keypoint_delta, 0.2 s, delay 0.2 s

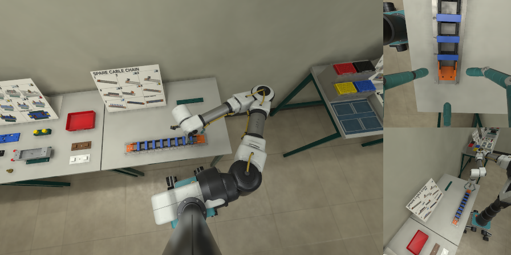R 12 956 325, 19 98 3, 35 -9 93, 80, tips 0 -46 199, 40 24 199, -39 23 199. Base. Camera 1094, 0 93 36, 100 0 0

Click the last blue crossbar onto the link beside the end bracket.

done
